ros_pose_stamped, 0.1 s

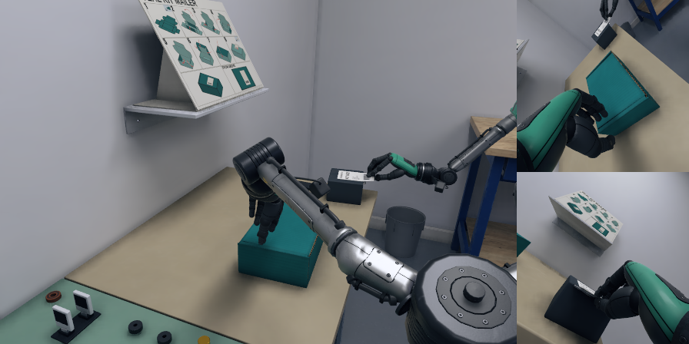R 428 -400 83, 83 12 -54, 54 9 84, 0, tips 15 40 124, 21 52 126, 4 53 124, -13 50 123, -27 49 109. L 555 157 140, 17 0 -99, -12 99 -3, 33, tips 15 -23 124, 21 -71 125, 4 -72 125, -13 -72 122, -27 -74 109. Base. Camera 301 741 521, 39 -84 -37, -90 -43 1
right_pose: {position: {x: 0.4276, y: -0.3999, z: 0.0834}, orientation: {x: 0.571, y: 0.668, z: 0.359, w: 0.314}}
right_gripper: {position: 0.0000}
right_thumb: {thumb_x: 0.0153, thumb_y: 0.0400, thumb_z: 0.1245}
right_index: {index_x: 0.0213, index_y: 0.0520, index_z: 0.1260}
right_middle: {middle_x: 0.0037, middle_y: 0.0527, middle_z: 0.1239}
right_ring: {ring_x: -0.0126, ring_y: 0.0503, ring_z: 0.1225}
right_little: {little_x: -0.0273, little_y: 0.0489, little_z: 0.1090}
left_pose: {position: {x: 0.5555, y: 0.1572, z: 0.1404}, orientation: {x: -0.063, y: 0.994, z: -0.007, w: 0.086}}
left_gripper: {position: 0.0335}
left_thumb: {thumb_x: 0.0153, thumb_y: -0.0228, thumb_z: 0.1245}
left_index: {index_x: 0.0210, index_y: -0.0710, index_z: 0.1253}
left_middle: {middle_x: 0.0041, middle_y: -0.0716, middle_z: 0.1253}
left_ring: {ring_x: -0.0127, ring_y: -0.0717, ring_z: 0.1218}
left_little: {little_x: -0.0272, little_y: -0.0740, little_z: 0.1089}
base: {forward: 0.0000, left: 0.0000, turn_left: 0.000}

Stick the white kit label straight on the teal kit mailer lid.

right_pose: {position: {x: 0.4276, y: -0.3999, z: 0.0809}, orientation: {x: 0.573, y: 0.670, z: 0.357, w: 0.309}}
right_gripper: {position: 0.0005}
right_thumb: {thumb_x: 0.0172, thumb_y: 0.0581, thumb_z: 0.1175}
right_index: {index_x: 0.0201, index_y: 0.0410, index_z: 0.1220}
right_middle: {middle_x: 0.0039, middle_y: 0.0507, middle_z: 0.1229}
right_ring: {ring_x: -0.0113, ring_y: 0.0445, ring_z: 0.1197}
right_little: {little_x: -0.0270, little_y: 0.0495, little_z: 0.1088}
left_pose: {position: {x: 0.5557, y: 0.1567, z: 0.1402}, orientation: {x: -0.063, y: 0.994, z: -0.007, w: 0.085}}
left_gripper: {position: 0.0337}
left_thumb: {thumb_x: 0.0154, thumb_y: -0.0225, thumb_z: 0.1245}
left_index: {index_x: 0.0210, index_y: -0.0711, index_z: 0.1256}
left_middle: {middle_x: 0.0042, middle_y: -0.0712, middle_z: 0.1259}
left_little: {little_x: -0.0272, little_y: -0.0739, little_z: 0.1089}
base: {forward: 0.0000, left: 0.0001, turn_left: 0.000}
